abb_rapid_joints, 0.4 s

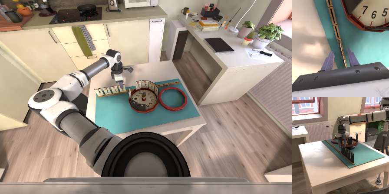R joints -64 90 97 91 89 83 50, 764 174 853, 0 -1 -100, -98 -21 0, 40. Torso joints 639. Base. Head 0 54. Camera 243 0 1421, 59 0 -81, 0 -100 0
MoveAbsJ [-63.9,90.5,96.8,91.1,89.3,83.1,50.5], vmax, fine, tool0;
g_MoveTo 40.3;
Set_torso [639.3];
Set_base [0.0,0.0,0.0];
Set_head [0.0,54.2];

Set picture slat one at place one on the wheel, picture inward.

MoveAbsJ [-63.7,89.8,97.6,91.0,90.1,82.2,50.4], vmax, fine, tool0;
